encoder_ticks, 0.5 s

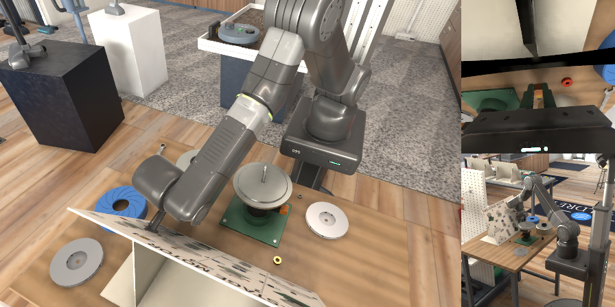R joints 18 60 63 -6 75 -15, 561 -256 43, -34 0 -94, 0 -100 0, 17. Torso joints 453. Base. Camera 870 -35 614, -67 -26 -69, -40 92 4
2253,2735,2766,1976,2906,1875,17,453,0,0,2048

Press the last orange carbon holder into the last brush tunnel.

2299,2664,2797,2101,2951,2195,0,453,0,0,2048
